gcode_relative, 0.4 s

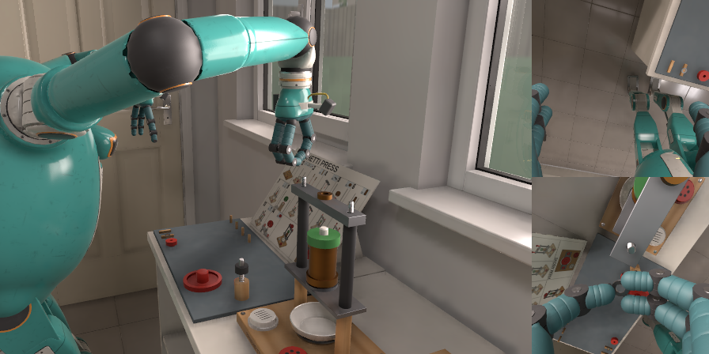R 413 -443 322, 3 1 -100, -95 -32 -3, 4, tips 0 -13 130, 12 9 130, -12 8 131. L 358 234 287, 0 0 -100, 0 -100 0, 126, tips 0 75 145, 12 -74 147, -12 -74 147. Base. Camera -101 -1084 521, 55 79 -27, 82 -57 1

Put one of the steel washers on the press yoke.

T1 G91 G1 X0.1 Y-25.6 Z-4.1 A0.2 B-1.0 C-0.5 S0.0
